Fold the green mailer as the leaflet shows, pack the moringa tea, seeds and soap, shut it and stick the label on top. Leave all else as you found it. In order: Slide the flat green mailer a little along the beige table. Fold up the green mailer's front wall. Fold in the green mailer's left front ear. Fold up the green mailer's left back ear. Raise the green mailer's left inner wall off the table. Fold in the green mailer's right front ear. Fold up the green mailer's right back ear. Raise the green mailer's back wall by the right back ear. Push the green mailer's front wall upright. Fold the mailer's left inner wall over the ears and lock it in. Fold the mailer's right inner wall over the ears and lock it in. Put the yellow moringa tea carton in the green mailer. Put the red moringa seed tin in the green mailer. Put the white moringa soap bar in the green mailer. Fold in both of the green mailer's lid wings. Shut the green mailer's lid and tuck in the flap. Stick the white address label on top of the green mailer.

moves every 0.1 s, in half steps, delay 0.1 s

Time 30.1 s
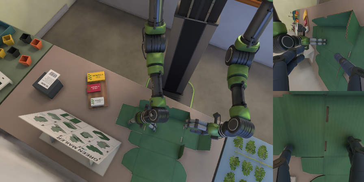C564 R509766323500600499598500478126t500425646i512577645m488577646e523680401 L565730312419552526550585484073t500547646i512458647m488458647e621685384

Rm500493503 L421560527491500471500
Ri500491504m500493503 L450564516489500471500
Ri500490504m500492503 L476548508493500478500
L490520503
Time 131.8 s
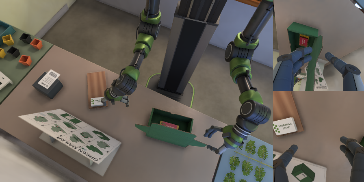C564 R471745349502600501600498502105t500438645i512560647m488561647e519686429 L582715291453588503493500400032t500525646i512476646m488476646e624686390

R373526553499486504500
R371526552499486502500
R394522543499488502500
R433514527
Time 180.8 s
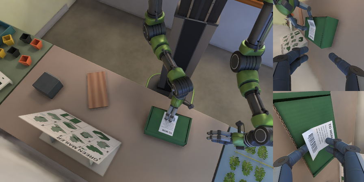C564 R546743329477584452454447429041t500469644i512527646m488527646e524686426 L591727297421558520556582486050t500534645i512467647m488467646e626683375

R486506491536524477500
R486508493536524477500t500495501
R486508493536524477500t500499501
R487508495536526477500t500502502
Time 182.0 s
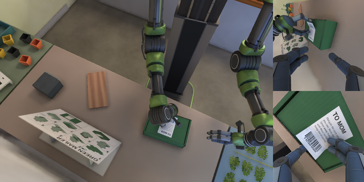C564 R542745326506600504424507435047t500465646i512530646m488530646e522679399 L591727297421558520556582486050t500534645i512467647m488467646e626683375

hold
R502510507501500498500t500502500i500499501m500499501
R505512510503500497500t500496500i500506501m500505501
R507514511504500495500t500491500i500513501m500512501
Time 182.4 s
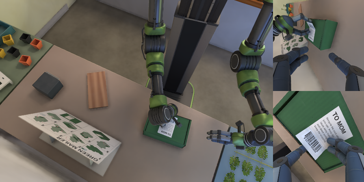C564 R542745326506600503424507435046t500466645i512529646m488529646e522679399 L591727297421558520556582486050t500534645i512467647m488467646e626683375

R508514513t500489501i500515501m500515501
R508512513t500488500i500518501m500517501
R508512513t500486500i500520501m500519501
R506512513t500494500i500519501m500518501
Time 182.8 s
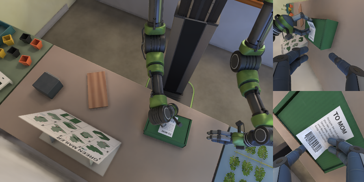C564 R543745327508600504424508436057t500460646i512534645m488534645e522679399 L591727297421558520556582486050t500534645i512467647m488467646e626683375

R505514510t500499500i500515501m500514501
R503514510t500502500m500511501
R501514509m500506501
R501514509i500504501
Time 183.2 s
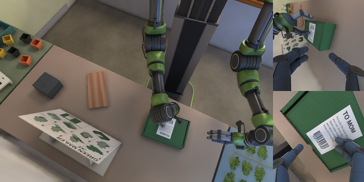C564 R544745328507600503424508435079t500454646i512550646m488550646e523680400 L591727297421558520556582486050t500534645i512467647m488467646e626683375

Ri500501501m500499501
Ri500499501m500498501
Ri500497502m500496502
Ri500496502m500494502
Ri500494502m500493502
Ri500493501m500492501
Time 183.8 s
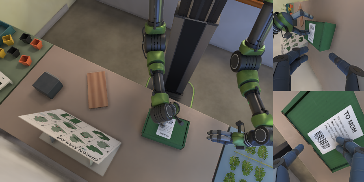C564 R544745328507600503424507436079t500455646i512551647m488551647e523680401 L591727297421558520556582486050t500534645i512467647m488467646e626683375

Ri500493501m500491501
Ri500494501m500492501
Ri500495500m500493500
R499510508503500497500
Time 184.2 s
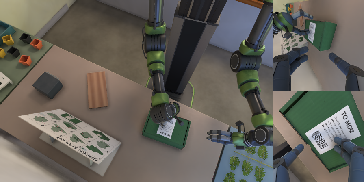C564 R544745328507600503424507436072t500455646i512544647m488544647e523680401 L591727297421558520556582486050t500534645i512467647m488467646e626683375

R499494504500504500500
R496482494495506502500m500498501
R493478478494504504500m500499501
R487480464496500505500i500502500m500503500
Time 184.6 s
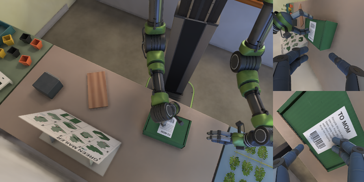C564 R544744327506600502422506437069t500455646i512541647m488540647e523680402 L591728297421558520556582487050t500534645i512467647m488467646e626683375

R486488455500496506500
R484498454500494506500i500502500m500503499
R487512459498496506500
R489524471496498505500i500501500m500501500
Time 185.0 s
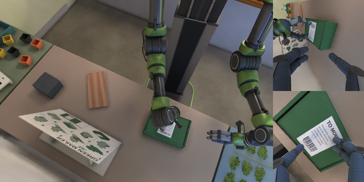C564 R542742320502600501424503436071t500455646i512543647m488543647e523677395 L591727297421558520556582486050t500534645i512467647m488467646e626683375

R495530485
R497526497
R499518502
hold
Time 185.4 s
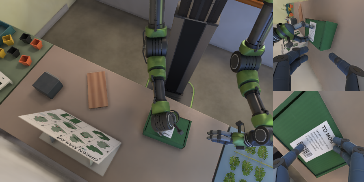C564 R541746317500600499424499435071t500455646i512543646m488543646e523675391 L591727297421558520556582486050t500534645i512467647m488467646e626683375

hold
Ri500502501
Rm500501501
hold
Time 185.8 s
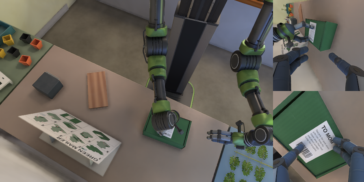C564 R541746316499600498424498435071t500455646i512543646m488544646e523675391 L591727297421558520556582486050t500534645i512467647m488467646e626683375

hold
R499498508502500501500
R499484510498500506500
R491478518495500509500i500502501
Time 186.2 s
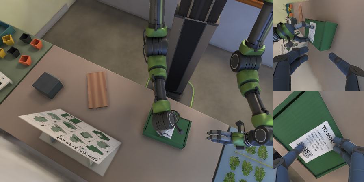C564 R541746317498600498424497435072t500455646i512544647m488545647e523675392 L591727297421558520556582486050t500534645i512467647m488467646e626683375

R486478527492500510500
R486494533490500511500i500499500
R490510528490500511500
R493520519
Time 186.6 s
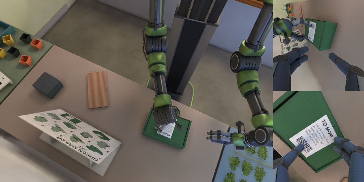C564 R539743320492599493424490436073t500455646i512545647m488545647e524679398 L591727297421558520556582486050t500534645i512467647m488467646e626683375

R495524507
R497518503
R497518503
hold
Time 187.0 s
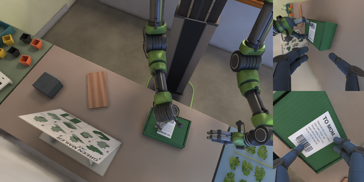C564 R539745321491599491424488436072t500455645i512545647m488545647e524680401 L591727298421558520556582486050t500534645i512467647m488467646e626683375

Rt500499501
hold
hold
R497500503
R499482504495500507500
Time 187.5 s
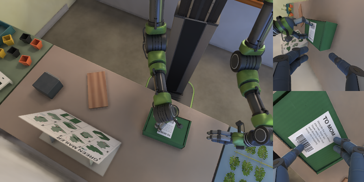C564 R539745321492599492424489436072t500456645i512545647m488545647e523680400 L591727297421558520556582486050t500534645i512467647m488467646e626683375

R508450503487494512500
R516422503480486516500
R511422517475486517500
R501440532476488515500
